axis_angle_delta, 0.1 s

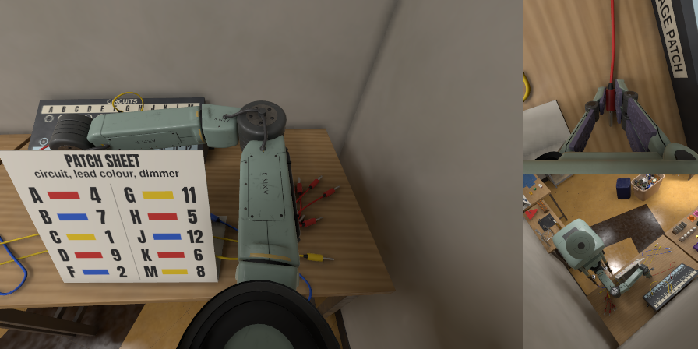R 629 401 842, 24 22 -95, 93 -34 15, 15. Base. Head -2 47. Camera 235 -3 1313, 68 -2 -73, -4 -100 0

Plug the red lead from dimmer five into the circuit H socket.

position: 0.4 -2.1 1.5; rotation: 0.12 -0.03 -0.99 2.3; gripper: 0.0
base: 0.0 0.0 0.0
